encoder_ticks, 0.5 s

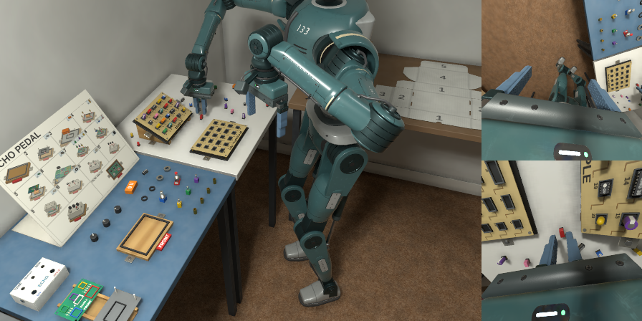R joints 91 46 -123 102 -96 58 -7, 432 -236 889, 0 0 -100, 90 -43 0, 19. L joints 123 83 -90 127 -66 113 -105, 292 338 1209, 0 0 -100, 43 -90 0, 110. Torso joints 488. Base. Camera 472 1189 1817, -10 -76 -65, -99 17 -4
3088,2568,643,3205,951,2709,1973,19,3444,2988,1023,3498,1296,3328,855,110,488,0,0,2048

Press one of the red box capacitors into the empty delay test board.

3060,2560,644,3182,943,2681,1970,19,3444,2988,1023,3498,1296,3328,854,110,488,0,0,2048
